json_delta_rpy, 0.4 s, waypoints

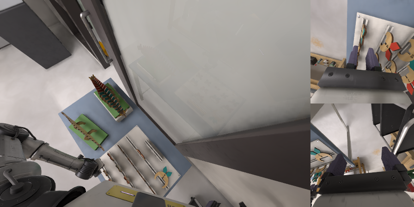R -23 -370 184, -30 7 -95, -62 -77 14, 94. L 14 339 111, -14 9 -99, 84 -52 -16, 24. Camera 215 13 920, 36 9 -93, 24 -97 0

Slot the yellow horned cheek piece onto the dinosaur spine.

{"right": {"position": {"x": 0.0, "y": -0.2, "z": 0.0}}, "left": {"position": {"x": -30.7, "y": -35.5, "z": -35.2}, "rotation": {"roll": 0.9, "pitch": 1.4, "yaw": -1.2}}}
